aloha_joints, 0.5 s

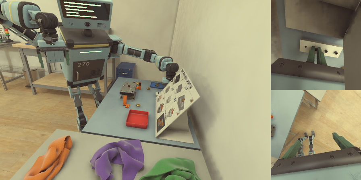R joints 11 135 35 115 133 -81 42, 407 -288 293, 0 0 -100, 0 -100 0, 110. L joints 106 46 -78 61 81 -89 -31, 621 420 32, 0 0 -100, -72 -69 0, 9. Torso joints 389. Base. Camera 1234 -396 531, -70 56 -45, 60 80 7
[1.851, 0.796, -1.360, 1.068, 1.412, -1.546, -0.545, 0.08, 0.194, 2.353, 0.603, 2.001, 2.316, -1.416, 0.730, 1.00, 0.389, 0.000, 0.000, 0.000]

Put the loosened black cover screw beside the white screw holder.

[1.849, 0.798, -1.360, 1.071, 1.412, -1.544, -0.543, 0.18, 0.195, 2.352, 0.603, 2.001, 2.316, -1.416, 0.730, 1.00, 0.389, 0.000, 0.000, 0.000]
